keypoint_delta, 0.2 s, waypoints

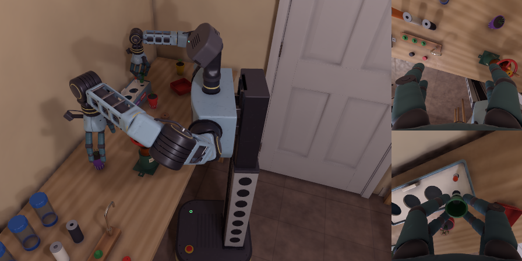R -298 905 1461, -1 100 0, 63 1 78, 21, tips 19 -19 130, 19 18 130, -19 18 130, -19 -19 130. L -297 695 706, 0 100 0, 3 0 100, 112, tips 19 66 131, 19 -66 131, -19 -66 131, -19 66 131. Base. Camera 1890, 0 67 74, 100 -1 0

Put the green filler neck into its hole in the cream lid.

R504503496503500517486500496t500506498i500490497m500489496r500513496 L500500500500500500500500500 B500500500
